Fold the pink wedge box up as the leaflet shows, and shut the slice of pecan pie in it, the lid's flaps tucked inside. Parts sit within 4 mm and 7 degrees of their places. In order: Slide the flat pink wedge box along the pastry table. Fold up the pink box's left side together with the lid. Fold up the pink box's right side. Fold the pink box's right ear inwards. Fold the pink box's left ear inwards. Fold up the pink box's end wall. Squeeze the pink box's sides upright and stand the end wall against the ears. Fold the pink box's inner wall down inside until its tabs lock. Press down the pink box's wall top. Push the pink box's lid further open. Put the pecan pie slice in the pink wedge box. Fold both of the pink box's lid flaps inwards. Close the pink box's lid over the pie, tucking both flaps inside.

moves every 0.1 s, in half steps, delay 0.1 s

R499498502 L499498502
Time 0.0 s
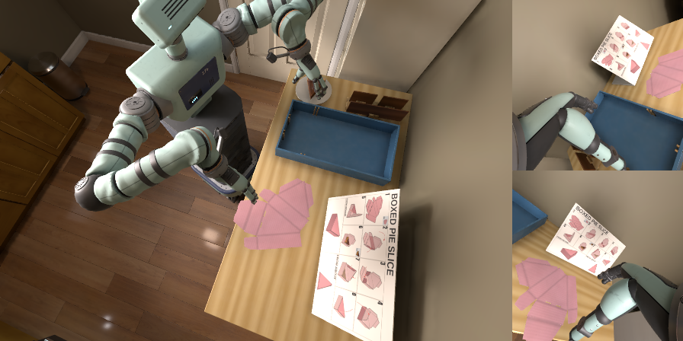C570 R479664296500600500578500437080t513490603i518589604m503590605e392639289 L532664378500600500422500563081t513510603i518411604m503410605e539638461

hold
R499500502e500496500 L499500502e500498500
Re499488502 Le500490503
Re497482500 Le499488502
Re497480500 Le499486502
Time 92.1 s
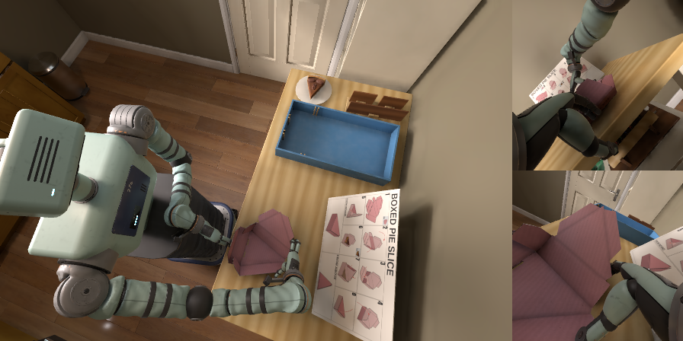C570 R510736250468594510548507587080t513470590i518608591m503610592e444700218 L453737265531594486414534539053t512493605i518428605m503428605e405732348

R490498503t500502502i500501500m500499500 L504496495500492500500
R496498499t500504502i500498501m500499500 L508496493501488498500e502498481
R497498498t501503501 L509496494500488500500e503498480
Rt501503502i500496502m500499501 L505496496500492500500m501500501e498500486
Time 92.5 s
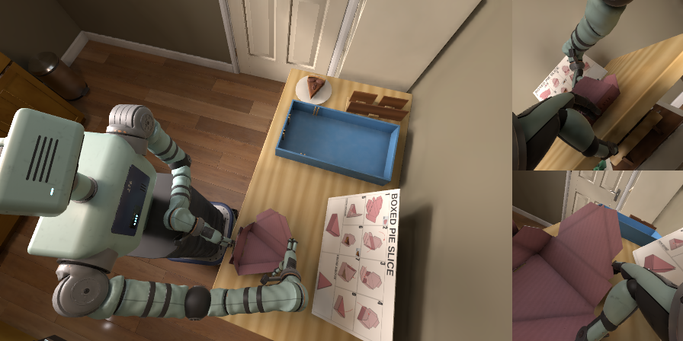C570 R508736250467594510548507587080t512472592i517608591m503608593e442702218 L455736264532594488412534533053t512493605i518428605m503428605e405732345

Le499500494
Rt500502502
Ri500499501 Lm500499500
hold
R497498500m500499501
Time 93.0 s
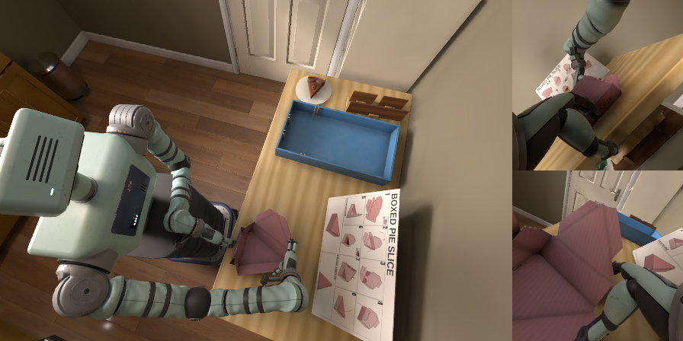C570 R508736250467594510548507587080t513473593i517606593m503606594e442702217 L455736264532594489411534531053t512493605i518428605m504428606e404732343

Rt500502501
R496498499i500498501
R497496498 L503496500
R497496498 L508494499500498500500t500499500i500501500m499500500
R497496498 L511492496500496500500
R497496498 L509492494500494500500
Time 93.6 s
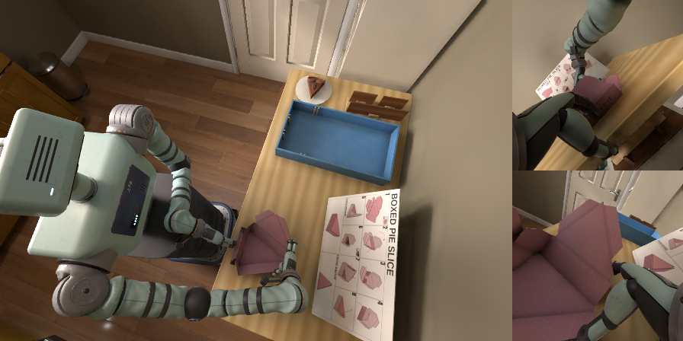C570 R508736249467594510548507587080t513475594i517605593m503606595e442702217 L457736263532594489411534530052t512493605i518429605m503429606e405731342

R497496498t500502502 L507494498
R497496498 Lm500499499
R497496498 L499498502
R497496498t500501501i500499502m500499501
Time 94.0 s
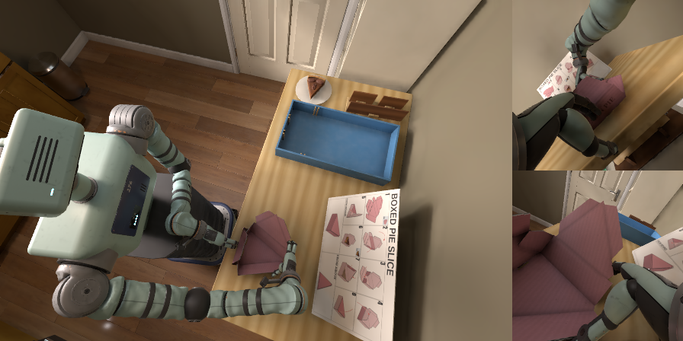C570 R508735249467594510548507587080t513476595i517605593m503606595e441702217 L458735263533594490410534528051t512493605i518429605m503429605e405731340

R497496498 L503496500
Rt500501501i500498502m500498501 L507494498
Rt500502501i501497502m500498501 L510494497
Rt500503501i501496502m500498501 L510494497m501499501
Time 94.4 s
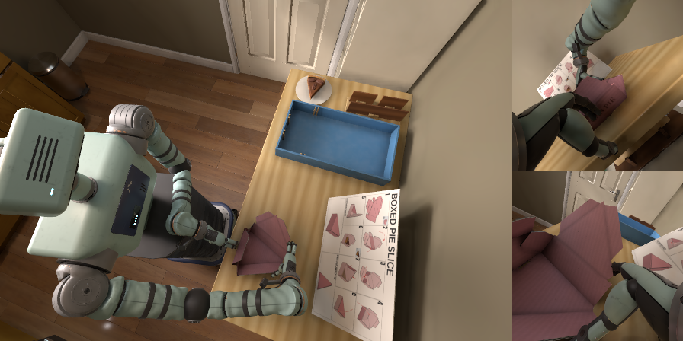C570 R507735248467594510548507587080t513477596i517605594m503605595e441702216 L459735262533594490410534528051t512493605i518429605m503429605e405731340

Rt500503501m500498501 L508494499
R496496502i500497502 L508494499m500498501e520498500
Ri500499501 L510494497e523496500
Ri500499501 L510494497m500498500
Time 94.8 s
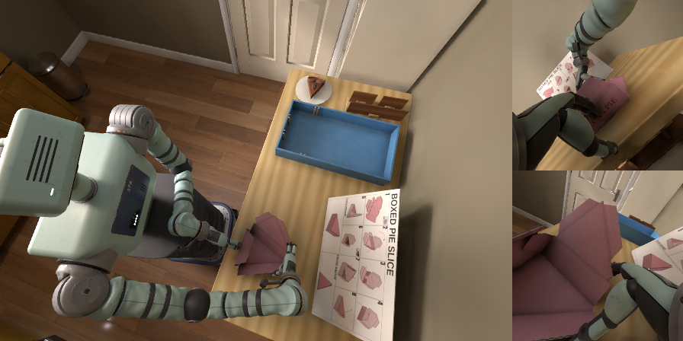C570 R507735248467594510548507587080t512479597i517602596m503602597e441703216 L461734262533594490410534528051t512493605i518429605m504429606e409730339

Rt501501501 L506494499
hold
hold
Rt500501501i500498502m500499501
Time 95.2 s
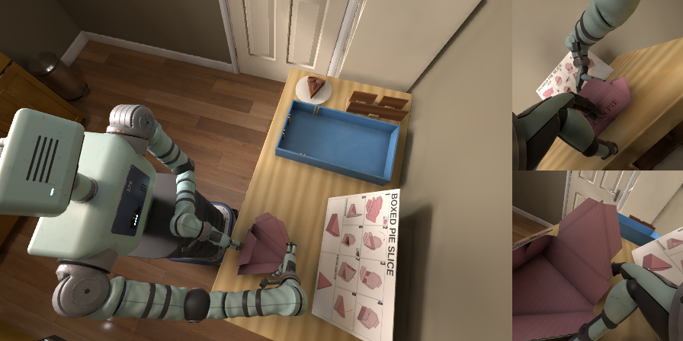C570 R507735248467594510548507587080t513480598i517602596m503602597e441702216 L463733261533594490410534528051t512493605i518429605m504429605e409730338

Ri501497502
Rt499502501m500498502
Ri501496502 Lm499499500
Rt500503501m500498501
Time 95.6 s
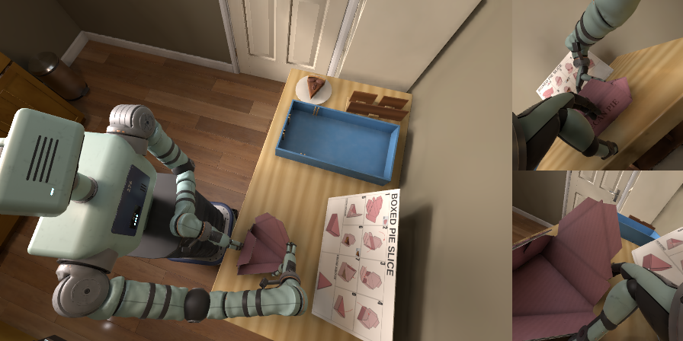C570 R507735248467594510548507587080t512481598i518601597m503601598e441702216 L463733261533594490410534528051t512493605i518429605m504429605e409730338

hold
hold
hold
hold
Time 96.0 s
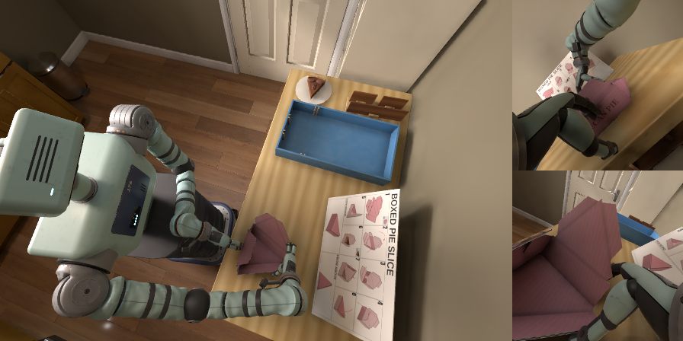C570 R507735248467594511548507587080t512483599i518600597m503599599e441702216 L463733261533594490410534528051t512493605i518429605m503428605e409730338

Rt500502501i500497502m500499501 L500498503
hold
hold
Rt501502501m500499500
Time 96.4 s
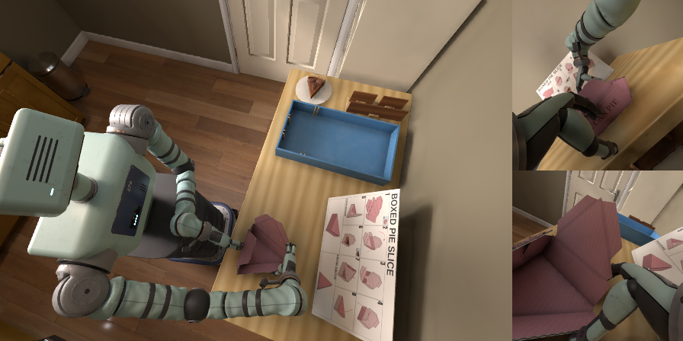C570 R507735248467594511548507587080t512484599i517598598m503598599e441702216 L463733261533594490410534528051t512493605i518429605m503428605e409730339

Ri500498501m500499501
Rt500502501
Rm500499501
Ri501498502 Lm500500499
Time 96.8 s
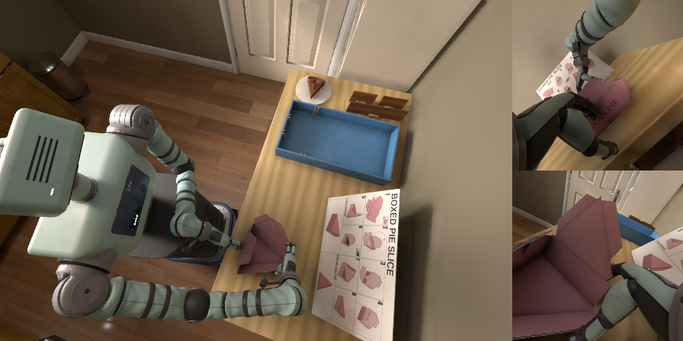C570 R507735248467594510548507587080t512485600i517598599m503597600e441702216 L463733261533594490410534528051t512493605i518429605m503428605e409730339

Rt500502501i501497502
Rm500498501
Rt500503501i500497501 Lm500499500
Rm500498501 Lm500499501
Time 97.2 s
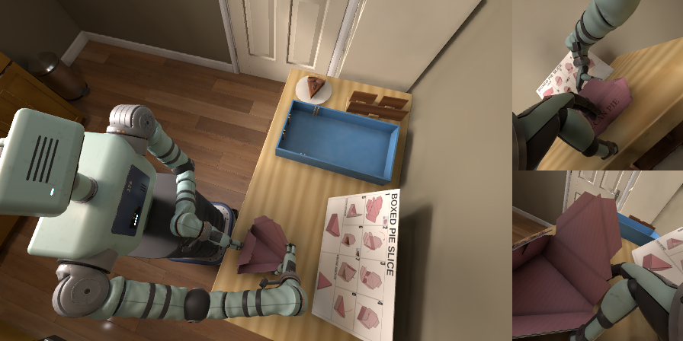C570 R507735248467594510548507587080t512486601i518596600m503596601e441702216 L463734261533594490410534528051t512493605i518429605m503429604e409730339

Rt501503501i500498501
hold
Ri500498501
Rm500499500
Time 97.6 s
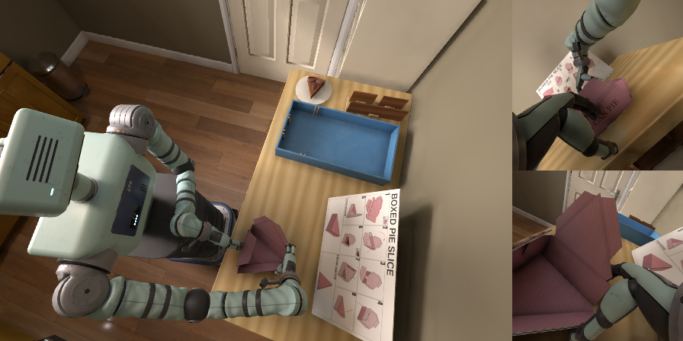C570 R507735248467594510548507587080t513489602i517594601m504595602e441702216 L463734261533594490410534528051t512493605i518429605m503429605e409730339

Rm500499501
Rt500501501i500498501
Rm500499501 Lm500499500
Rt500502500
Rt500503501i500498501m500498501
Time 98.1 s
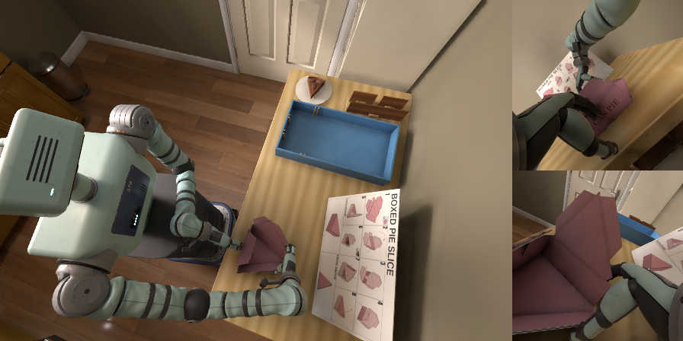C570 R507735248467594510548507587080t513489602i517593601m504593603e441702216 L463734261533594490410534528051t512493605i518429605m503429605e409730339

hold
hold
hold
Rt500502500i500498501m500499500
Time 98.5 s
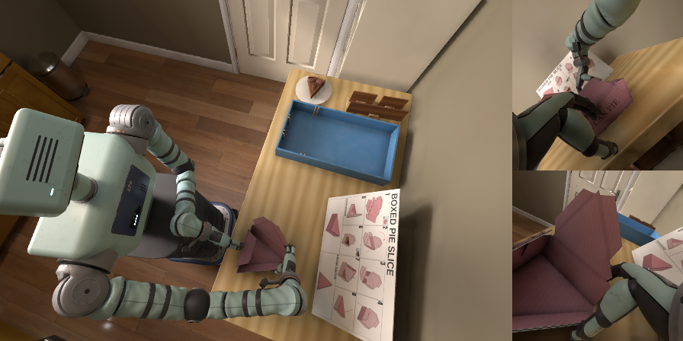C570 R507735248467594510548507587080t513491603i517592602m504592604e441702216 L463734261533594490410534528051t512493605i518429605m503429605e409730339

hold
R499496502 Lm500498500
Rt500501501
R499494502t500501501
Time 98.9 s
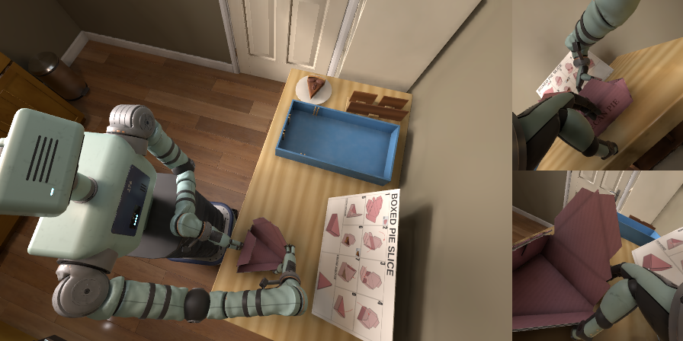C570 R507735248467594510548507587080t513492603i517591603m504591603e441702216 L463734261533594490410534528051t512493605i518429605m503429605e409730339

R497494500t500503501i500497501m500499501 Lm500499500
R497494500t500504501
R496494502t500504501i500496502m500498501
R498492503t500510503i500491504m500492502
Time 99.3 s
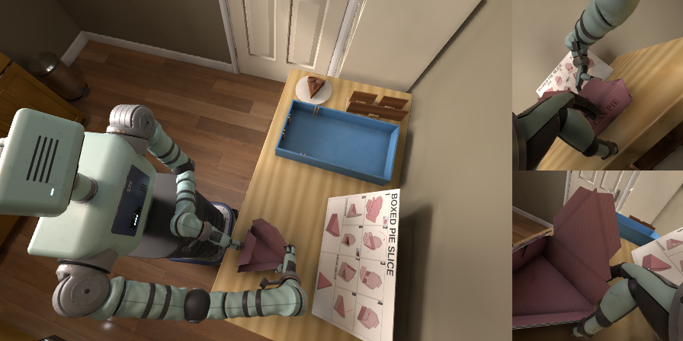C570 R507734248467594510548507587080t512495604i517588603m504590604e441702216 L463734261533594490410534528052t512493605i518429605m503428605e409730339

Rt501514502i500488503m500489501
R497494500t501513501i500489502m500490500
R497494500t501510500 Lm500500501
Rt500507500i500495500m500496500
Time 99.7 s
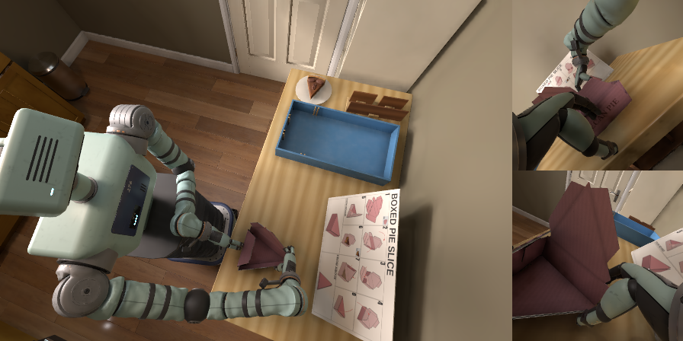C570 R507733248467594510548507587057t513508606i517576607m504579605e441702216 L463734261533594490410534528052t512493605i518429605m503428605e409730339

Rt500507499i500494499m500495500
Rt500508499i500493500 Lm500501499
Rt501509498i500493499m500495500
Rt501515496i500486498m500488499
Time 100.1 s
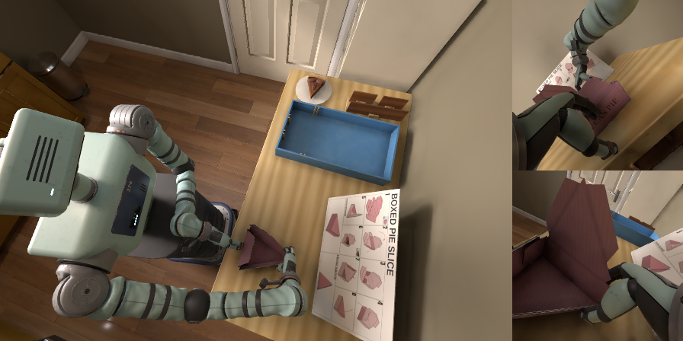C570 R507733248467594510548507587042t512516605i517569606m504574605e441702216 L463733261533594490410534528051t512493605i518429605m503429605e409730339

Rt501515496i500485497m500487499
Rt501516495i500484496m500487498
Rt501514496i500486497m500489499 Lm500499500
Rt502515496i500486497m500492499 Lt500499500i500501500m500500501
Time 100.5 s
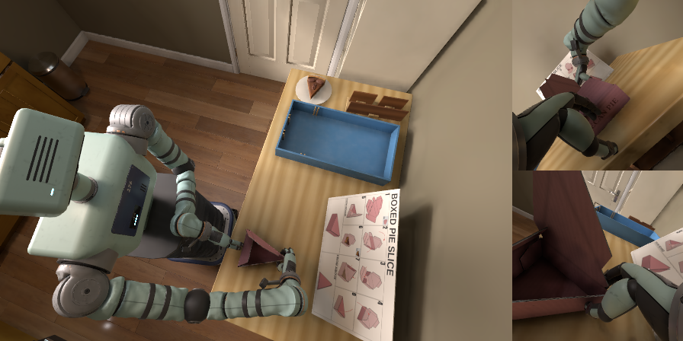C570 R507733248467594510548507587021t512525603i517559605m504559604e441702216 L463734261533594490410534528051t512493605i518429605m503430605e409730339

Rt502517495i500485496m500493499 L502492497498496496500t500497500i500503500m500501500
Rt502520493i500484495m500493498 L506482492497492490500t501492500i500506500m500503500e514496488
Rt502521492i500482494m500493498 L512476491496492489500t501485498i500510499m500505499e532492491
Rt503523491m500492498 L516476492497496490500t501484498i500510499m500506499e542490497
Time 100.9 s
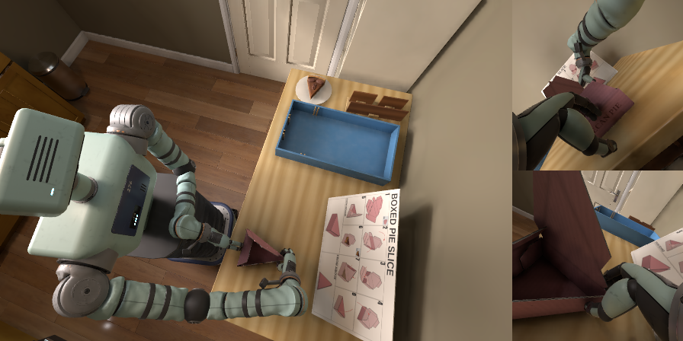C570 R507733248467594510548507587019t512525603i517558605m504557604e441702216 L464731260537592490411538524043t513488605i518433605m504432605e411730337

R499496502t503524491i500481494m500492498 L523478492499498492500t499504500i500497500m500499500e540488497
Rt503525490i499480493m500491497 L529482494498498493500t499508501i500495501m500498501e532490494
L532490494m500494502
L538500493500500500500t500502500m500493503
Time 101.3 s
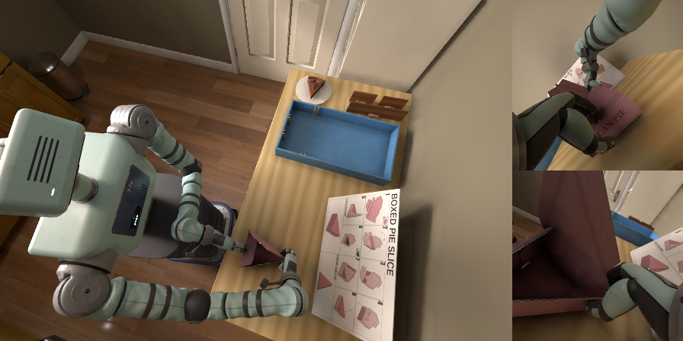C570 R508733248467594510548507587019t510526603i517558605m503557605e442702216 L469727258542590489413544522032t513486604i518442604m504441603e418728336

R492498504500498500500i501481494 L538510493502500507500i500489502m500489504e532486494
L535518496505500516500t500498500i500485503e539482494
L533522500506498525500i500479504m499480506e538482489
L528520499508498529500i500474504m499477506e533482482
